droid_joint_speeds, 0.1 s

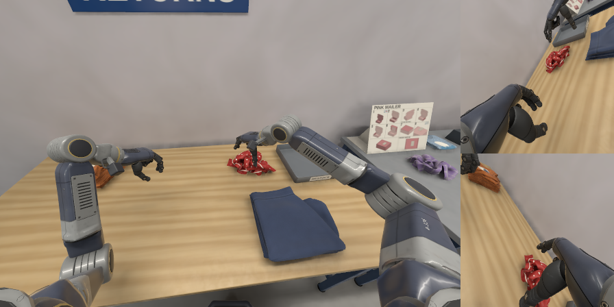R joints 33 80 -75 82 70 -59 10, 610 -67 1042, 12 8 -99, 78 60 14, 96, tips 16 -12 123, 24 106 124, 6 106 125, -10 40 66, -21 39 59. L joints 43 46 -21 100 53 -105 -26, 503 282 1045, 8 -5 -100, -82 56 -10, 33, tips 15 -22 124, 24 -71 126, 6 -71 125, -10 -40 66, -22 -39 60. Torso joints 595. Base. Head 0 40. Camera 119 -2 1465, 76 0 -65, 0 -100 0

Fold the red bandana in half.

[0.00, 0.00, 0.00, 0.01, 0.00, 0.00, 0.01, 0.00, 0.000, 0.000, 0.000, 0.000, 0.000, 0.000, 0.000, 0.000, 0.000, 0.000, 0.000, 0.000, 0.000, 0.000, 0.000, 0.00, 0.00, 0.00, 0.01, 0.00, 0.00, 0.00, 0.65, 0.000, 0.000, 0.000, 0.000, 0.000, 0.000, 0.000, 0.000, 0.000, 0.000, 0.000, 0.000, 0.000, 0.000, 0.000, 0.000, 0.012, -0.236, 0.04, 0.00, 0.00]
